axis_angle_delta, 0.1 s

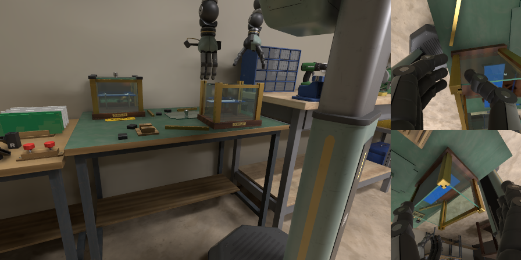R 404 -263 1074, -14 28 -95, -87 -50 -2, 126, tips 0 -76 145, 23 74 147, 0 74 147, -23 74 147. L 365 86 1012, -2 0 -100, 83 -55 -2, 25, tips 0 22 145, 23 -21 146, 0 -20 146, -23 -21 146. Base. Camera -238 667 1027, 72 -63 -29, -65 -76 3

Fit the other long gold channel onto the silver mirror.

right position: 0.0 0.1 0.0; rotation: -0.99 -0.01 0.14 0.1; thumb: 0.0 0.0 0.1; index: 0.0 0.0 0.0; middle: 0.0 0.0 0.0; ring: 0.0 0.0 0.0
left position: 1.8 4.2 -2.0; rotation: -0.02 -0.11 -0.99 4.0; gripper: 2.5; thumb: 0.0 0.0 0.0; index: 0.0 0.0 0.0; middle: 0.0 -0.1 0.0; ring: 0.0 0.0 0.0
base: 0.0 0.0 0.0
